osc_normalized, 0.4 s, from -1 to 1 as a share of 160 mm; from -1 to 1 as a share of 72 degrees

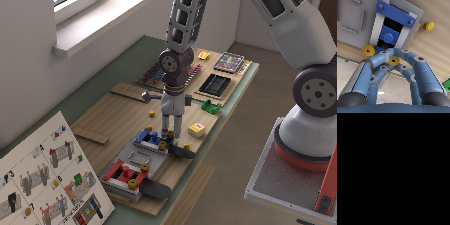R 647 -44 70, 0 0 -100, 41 -91 0, 0, tips 19 -4 146, 18 6 146, -18 5 147, -18 -5 146. Camera 246 1003 899, 30 -77 -56, -91 -40 6

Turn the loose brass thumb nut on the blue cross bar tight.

[-0.001, -0.002, -0.001, 0.000, 0.001, -0.648, 0.99, 0.000, 0.000, 0.000, 0.000, 0.000, 0.000, 0.000, 0.000, 0.000, 0.000, 0.000, 0.000]
